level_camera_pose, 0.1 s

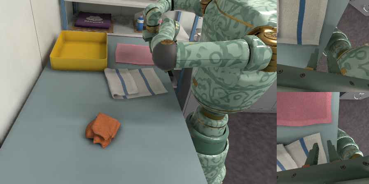R 146 506 1086, 20 98 6, 94 -21 27, 24. L 205 503 879, 20 98 5, 94 -20 27, 24. Base. Camera 1431, 6 60 80, 99 -11 0
R536626522520598506594479527024 L551626470520598505594480527024 B500500500

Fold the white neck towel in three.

R536627522520598506594479527024 L551626470520598505594480528024 B482495500
